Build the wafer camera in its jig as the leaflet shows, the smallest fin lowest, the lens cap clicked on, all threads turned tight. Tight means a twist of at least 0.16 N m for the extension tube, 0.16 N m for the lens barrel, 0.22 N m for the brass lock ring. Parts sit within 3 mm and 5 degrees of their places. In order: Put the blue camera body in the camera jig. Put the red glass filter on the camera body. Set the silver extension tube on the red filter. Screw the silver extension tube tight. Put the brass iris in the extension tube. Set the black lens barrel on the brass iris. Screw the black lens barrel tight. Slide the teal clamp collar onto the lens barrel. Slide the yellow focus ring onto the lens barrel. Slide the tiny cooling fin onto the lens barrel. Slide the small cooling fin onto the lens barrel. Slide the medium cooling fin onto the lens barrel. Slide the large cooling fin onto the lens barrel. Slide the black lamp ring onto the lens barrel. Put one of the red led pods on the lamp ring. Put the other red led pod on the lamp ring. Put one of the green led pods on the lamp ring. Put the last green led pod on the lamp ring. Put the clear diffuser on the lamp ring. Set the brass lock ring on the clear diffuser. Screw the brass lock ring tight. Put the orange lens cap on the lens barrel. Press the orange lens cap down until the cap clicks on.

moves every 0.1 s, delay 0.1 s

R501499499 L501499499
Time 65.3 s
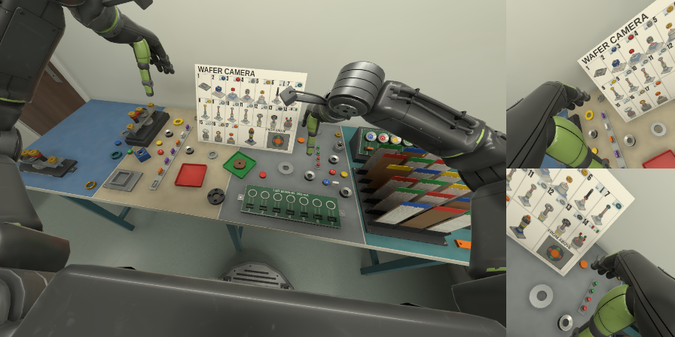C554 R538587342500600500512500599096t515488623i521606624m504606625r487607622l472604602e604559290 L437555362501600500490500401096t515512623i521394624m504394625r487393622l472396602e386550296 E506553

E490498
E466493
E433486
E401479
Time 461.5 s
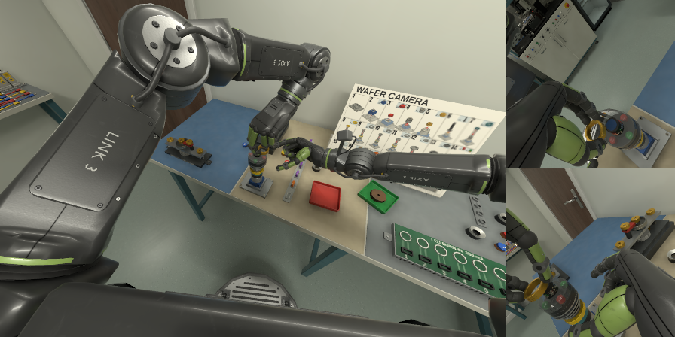C551 R518601344409541493492500600052t515501625i515592626m506543574r490540566l479539560e614551278 L504584338498600498579503561026t515474625i524435625m506432625r490457556l478459551e469523309 E506550

hold
hold
hold
L497500500504500503500
L495502502508500506500e501504501
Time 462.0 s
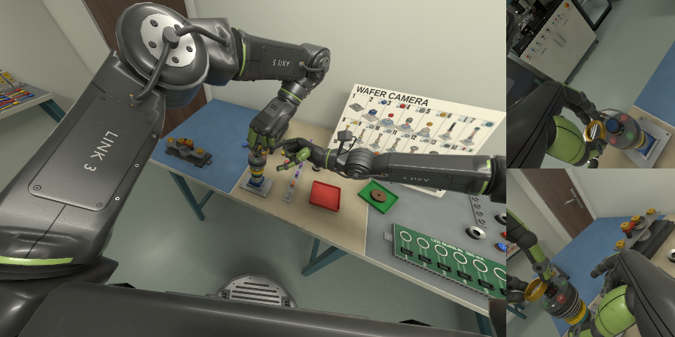C551 R518601344409541493492500600052t515501625i515592626m506543574r490540566l479539560e615552278 L504584338498600499579502561026t515474625i524435625m506432625r490457556l478459551e469522308 E506550

L494504503508500506500e499507503
L493505505506500504500e500507504
L494504504503500502500e500507504
L496503502e499507504
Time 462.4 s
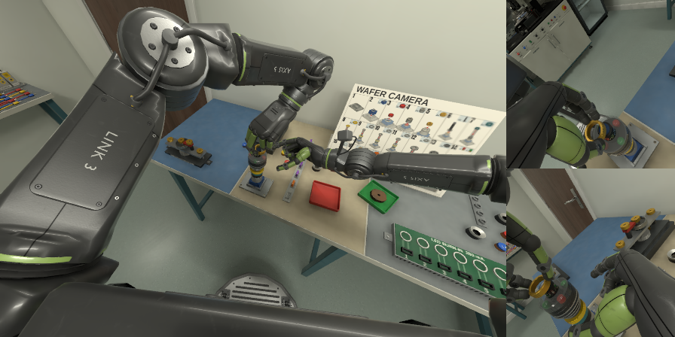C551 R518601344409541493492500600052t515501625i515592626m506543574r490540566l479539560e615552278 L501586341490599509579502561026t515474625i524435625m506432625r490457556l478459551e468525310 E506550

L497502501
L497501501499500499500
L497501501496500497500
L498501500494500495500
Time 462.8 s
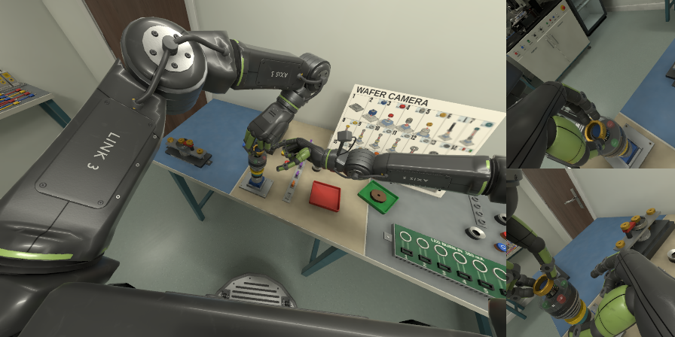C551 R518601344409541493492500600052t515501625i515592626m506543574r490540566l479539560e615552278 L500588342491599508579503561026t515474625i524435625m506432625r490457556l478459551e467526311 E506550

L498501500496500496500
hold
Lt501487497i499505499m500507497
L499500498500500500500t501486497m500508497
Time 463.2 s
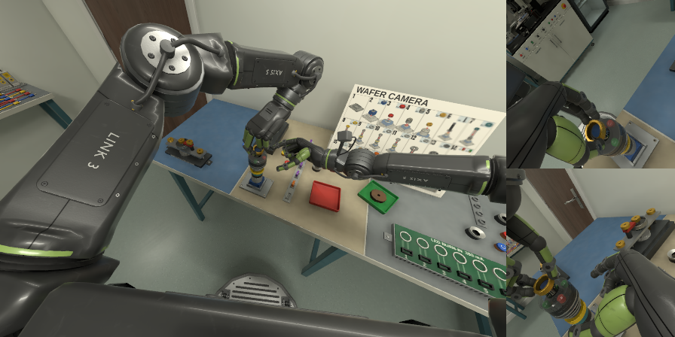C551 R518601344409541493492500600052t515501625i515592626m506543574r490540566l479539560e615552278 L500588342495600503579502561025t515474625i524435625m506433625r490457556l478459551e466527312 E506550

Lt501485496e504500499
L499497499498500498500i499506498e505497497
L499494500496500497500e505496496
L498491500497500497500t501488497i499505498e504495497
